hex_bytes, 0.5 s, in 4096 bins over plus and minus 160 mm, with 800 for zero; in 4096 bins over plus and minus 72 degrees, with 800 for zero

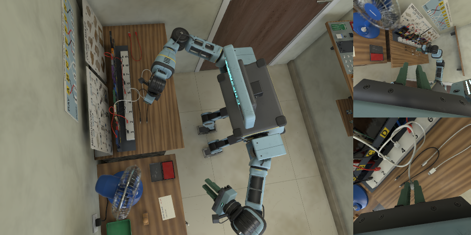R -14 1304 479, -22 97 -6, 39 14 91, 11. L 242 1005 13, -55 53 65, 20 -67 72, 22. Base. Camera 1436, 11 95 28, 99 -11 0

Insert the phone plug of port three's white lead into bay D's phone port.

BC96AC5588F7B8F655FFF800800800800800800CD2800800800
